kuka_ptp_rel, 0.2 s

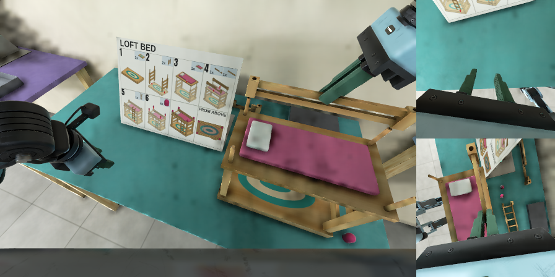R joints 138 61 -83 116 -67 85 -12, 453 -220 306, 12 35 -93, 94 -33 0, 7. L joints 94 67 -68 137 -117 89 26, 429 281 116, 34 3 -94, -61 -75 -24, 40. Torso joints 371. Base. Head 0 53. Camera 201 0 504, 60 0 -80, 0 -100 0

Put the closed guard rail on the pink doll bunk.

R: PTP_REL {A1 -0.15, A2 0.28, A3 -1.09, A4 0.60, A5 -0.58, A6 -1.12, A7 -0.13}
R: GRIP(0.2)
L: PTP_REL {A1 0.01, A2 0.05, A3 0.02, A4 0.07, A5 0.01, A6 0.00, A7 0.02}
